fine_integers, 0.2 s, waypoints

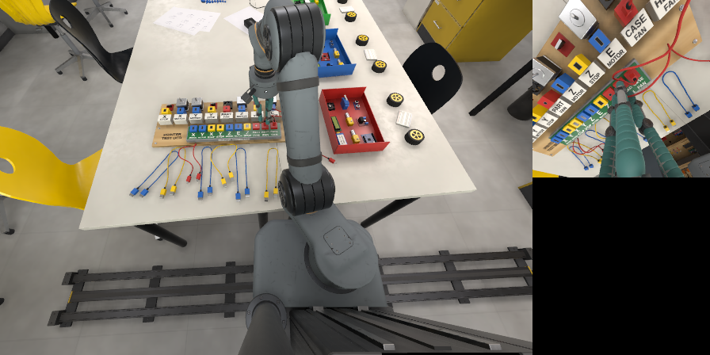R 575 173 81, 0 1 -100, 5 -100 -1, 21. Base. Head 0 63. Camera 3 169 700, 45 0 -89, 0 -100 0
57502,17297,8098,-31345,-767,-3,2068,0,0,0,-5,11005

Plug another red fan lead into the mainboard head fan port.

57393,17238,7787,-31293,-754,164,759,0,15,0,-10,11005
